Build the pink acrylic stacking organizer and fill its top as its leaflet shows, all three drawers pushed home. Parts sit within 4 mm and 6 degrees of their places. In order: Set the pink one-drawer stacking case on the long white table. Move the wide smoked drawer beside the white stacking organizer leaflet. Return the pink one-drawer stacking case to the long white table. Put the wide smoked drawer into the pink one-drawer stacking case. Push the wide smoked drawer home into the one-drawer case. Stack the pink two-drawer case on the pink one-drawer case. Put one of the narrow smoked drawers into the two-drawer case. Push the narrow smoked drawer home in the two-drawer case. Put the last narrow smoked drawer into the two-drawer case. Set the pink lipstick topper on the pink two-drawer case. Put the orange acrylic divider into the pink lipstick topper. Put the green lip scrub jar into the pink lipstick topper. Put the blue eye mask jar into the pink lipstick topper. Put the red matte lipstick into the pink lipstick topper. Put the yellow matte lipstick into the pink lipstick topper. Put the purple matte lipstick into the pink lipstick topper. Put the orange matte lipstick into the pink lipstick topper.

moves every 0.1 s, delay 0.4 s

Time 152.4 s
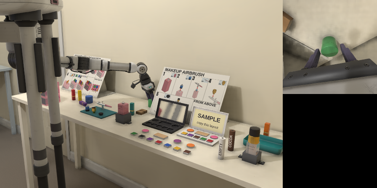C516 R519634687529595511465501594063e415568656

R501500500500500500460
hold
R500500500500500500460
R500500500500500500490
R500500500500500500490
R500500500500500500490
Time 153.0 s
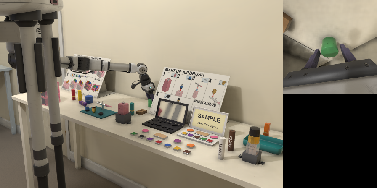C516 R519634687530595511465500594051e416568655

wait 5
R500484500
R500468500
R499463500
R499469500
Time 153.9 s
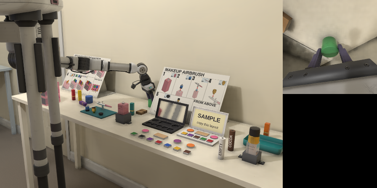C516 R519634687530595511465500594049e415568655

R500482501
hold
hold
R497485500500499500500
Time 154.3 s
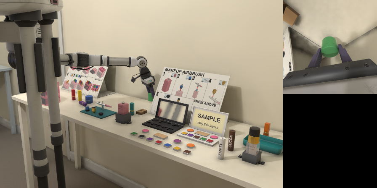C516 R519620687530595511464500593049e414561658

R491470501500497500500
R476467504498492501500e478488516
R460473507496487502500
R450482509496484503500
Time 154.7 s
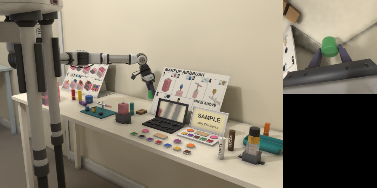C516 R518617687529595511464500593049e413559658

R445490509496483503500
R444494508496482503500
R444494509496481503500
R444494509496481504500
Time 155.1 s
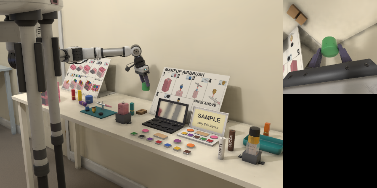C516 R503605689526596512448503586049e399554667

R444494509497481504500
R444494509498481503500
R444494509498482503500e456499504
R443494509497482503500e456501501
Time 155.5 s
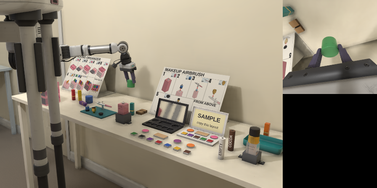C516 R479603693518597513427505568049e379553674

R444494509498481502500
R444494509499481502500
R444495508499481503500
R444494509499481503500
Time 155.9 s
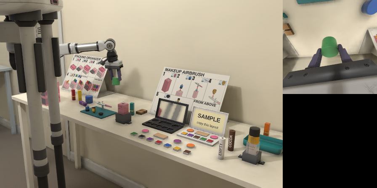C516 R455600696511598514411503545049e359552676

R444494509500481503500
R444494509500481502500
R444494509500481502500
R444494509501481502500e462497484
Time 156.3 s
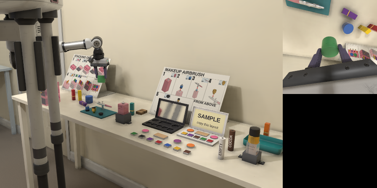C516 R433598699505599515402501522049e345551674

R445493509501481502500e465497483
R445493509501481502500e464488480
R445493508502482502500e466479478
R445494508503482502500e467482476
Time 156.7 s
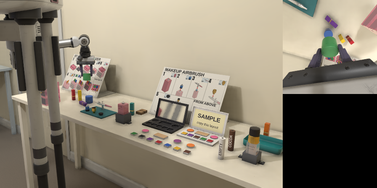C516 R406595703497599517401499490049e322549667

R445494508503482502500e470490476
R445494509502481502500e473495477
R445493509503481502500
R445493509504482502500
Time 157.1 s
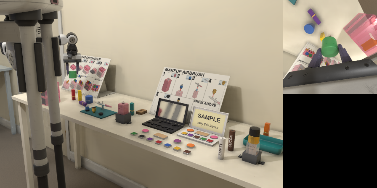C516 R382592706490598518407497462049e307543657

R445494509504482502500
R447496509504483501500
R453499508504484501500
R468508505503489501500
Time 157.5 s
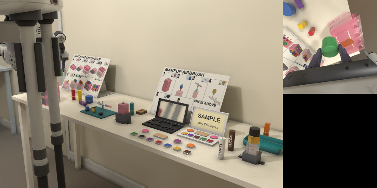C516 R357589710482597518422497438049e295541646

R484516502502495501500
R494513501
hold
hold
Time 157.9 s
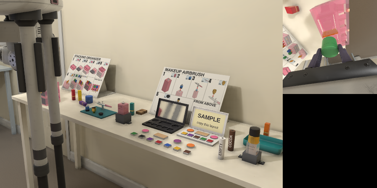C516 R338590713477595519438500422049e288541638

hold
R500503500
R500505500
R500507500501499501500
R500508500
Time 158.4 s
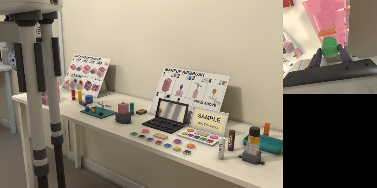C516 R336593713476595519439500421049e288542637

R500509500500500500500
R500510500
R500511500
R500512500
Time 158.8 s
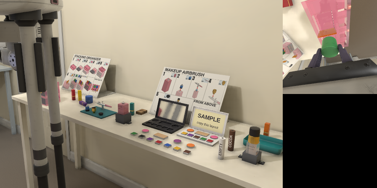C516 R336595713475595520439500421049e287543637

R500513500
R500513500
R500508500
hold
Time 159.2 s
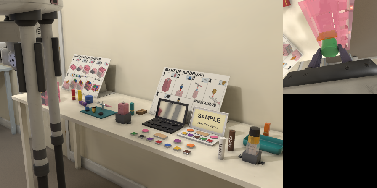C516 R336600713475595520439500421049e287546637

hold
R500500500500500500513
hold
hold
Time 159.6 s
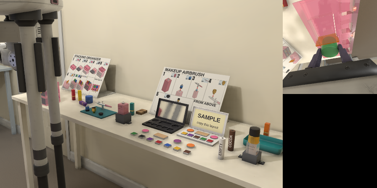C516 R336604713475595520439500421049e287547637

hold
hold
hold
hold
hold
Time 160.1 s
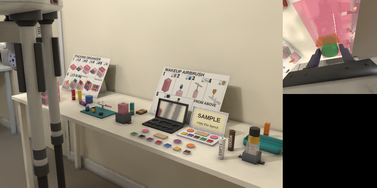C516 R336604713475595520439500421062e287548637

R502491498
R504482496
R506476495e501493501
R510475494500501500500e503492503
R523487494498504499500
R538502495495507498500
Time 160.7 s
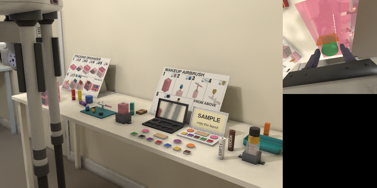C516 R337601712475595520439501421062e287546637

R547512496494509497500
R549516496494510497500
R550517495494511497500
R551516495494511496500
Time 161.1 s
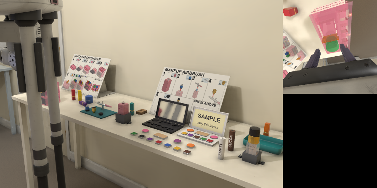C516 R344594710477595519436500423062e289544639

R551516495494511496500
R550517495495511496500
R551516495495511496500
R551516495495510495500e531515520
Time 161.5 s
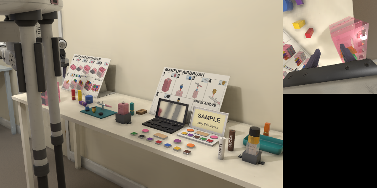C516 R366601709484598513425496434062e299547650

R551516495495510495500e532518518
R549517496496511495500
R545521496497510496500
R537526496497508496500
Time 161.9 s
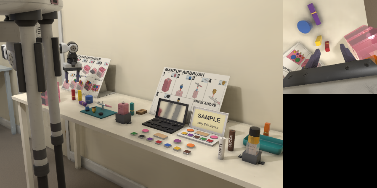C516 R391609707492600506414496449062e315553663

R524525498498505497500
R510521499
R503512499
hold
